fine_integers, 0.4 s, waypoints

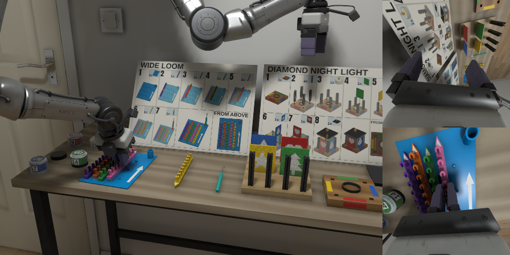R 53 -3 837, 0 36 -93, 100 3 1, 10. L 556 277 1130, 4 -8 -100, -27 -96 6, 94. Base. Camera 552 -832 1300, -30 88 -36, 95 32 -1
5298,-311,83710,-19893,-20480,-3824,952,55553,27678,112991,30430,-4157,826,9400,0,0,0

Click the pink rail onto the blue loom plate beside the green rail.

5171,-605,82580,-19883,-20483,-3807,0,55545,27693,112989,30431,-4157,823,9400,-3,1,0
